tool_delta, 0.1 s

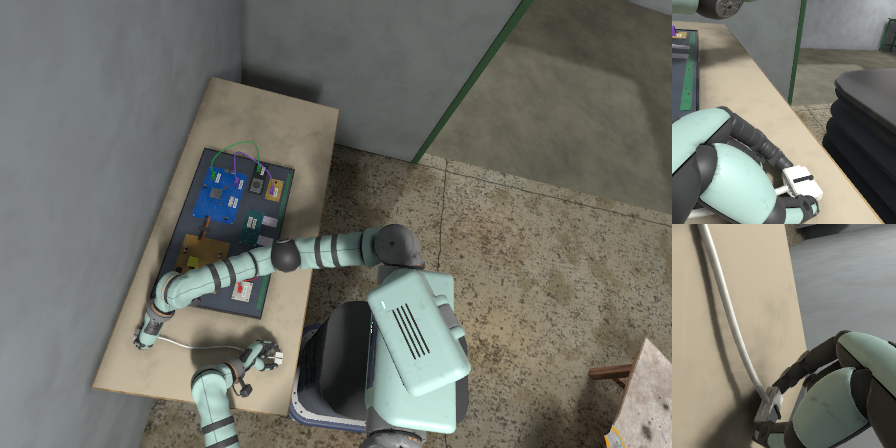R -279 1121 167, -54 84 7, -13 0 -99, 14, tips 11 21 104, 15 59 106, 5 36 54. L 74 1121 119, 77 63 -11, -14 0 -99, 14, tips 14 -21 104, 12 -59 105, 6 -37 53. Base. Camera 1960, 19 88 43, 98 -21 0

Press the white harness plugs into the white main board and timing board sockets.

R485500471500500500486t504517495i500481494m500501499 L524501480500500500486t499485496i502515496m500500500 B500500500
